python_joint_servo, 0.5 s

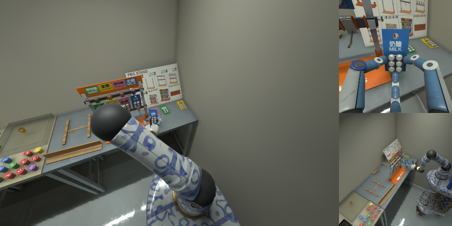R joints -48 44 -24 142 45 -59 133, 524 29 94, 87 -34 -36, -47 -77 -43, 43, tips 0 -30 146, 25 14 146, -26 15 146. Torso joints 537. Base. Head -22 48. Camera 13 122 740, 62 -25 -74, -38 -93 0
arm.servo_j([-0.846, 0.774, -0.419, 2.473, 0.783, -1.030, 2.314])
arm.gripper.move(0.043)
arm.move_thumb(0.000, -0.030, 0.146)
arm.move_index(0.025, 0.014, 0.146)
arm.move_middle(-0.026, 0.015, 0.146)
torso.move(0.537)
base.move(0.000, 0.000, 0.000)
head.move(-0.384, 0.839)

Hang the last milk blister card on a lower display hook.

arm.servo_j([-0.947, 0.862, -0.339, 2.489, 0.948, -1.212, 2.402])
arm.gripper.move(0.028)
arm.move_thumb(0.000, -0.019, 0.143)
arm.move_index(0.012, 0.007, 0.140)
arm.move_middle(-0.014, 0.008, 0.141)
